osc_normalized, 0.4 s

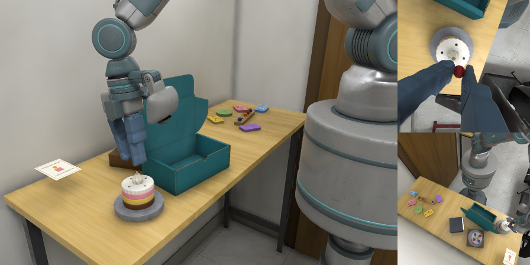R 291 513 139, -16 -3 -99, -97 -19 16, 17. Camera -242 799 434, 70 -61 -37, -65 -76 1

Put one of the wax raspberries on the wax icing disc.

[0.014, 0.132, -0.193, 0.000, 0.001, -0.005, 0.64]
